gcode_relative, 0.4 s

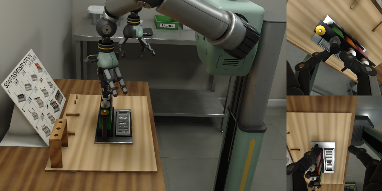R 400 -239 262, 0 0 -100, -100 -9 0, 59, tips 0 -39 145, 23 102 129, 0 37 147, -23 103 129. L 507 73 233, 0 0 -100, 57 -82 0, 20, tips 0 20 145, 23 -102 130, 0 -18 147, -23 -101 131. Base. Camera 453 1257 764, -7 -90 -43, -100 5 6

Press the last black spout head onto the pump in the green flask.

T1 G91 G1 X0.0 Y0.0 Z0.0 A0.0 B0.0 C0.0 S59.4
T2 G91 G1 X0.1 Y0.1 Z-1.5 A0.0 B0.0 C0.0 S5.8
T2 M100 (thumb) 0.0 -6.0 -0.4
T2 M100 (middle) 0.0 6.4 -0.1
